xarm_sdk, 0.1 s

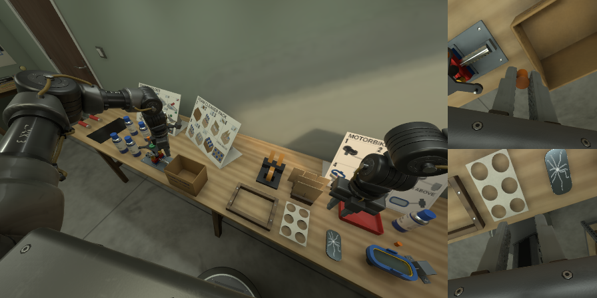R 413 -291 244, 1 0 -100, -34 -94 0, 31. L 556 417 185, 1 0 -100, -83 -56 0, 15. Base. Camera 119 20 734, 68 17 -71, 24 -97 0
right.set_servo_cartesian([412.6, -291.0, 244.1, 180.0, -0.7, -19.8])
right.set_gripper_position(237)
left.set_servo_cartesian([555.8, 416.8, 184.8, -179.8, -0.3, -56.1])
left.set_gripper_position(119)
base.move(0.0, 0.0, 0.0)

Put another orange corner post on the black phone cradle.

right.set_servo_cartesian([418.7, -290.8, 241.3, 179.8, -0.3, -19.8])
left.set_servo_cartesian([561.5, 416.8, 181.2, -180.2, 0.0, -56.1])
left.set_gripper_position(2)
base.move(-2.9, 0.0, 0.0)
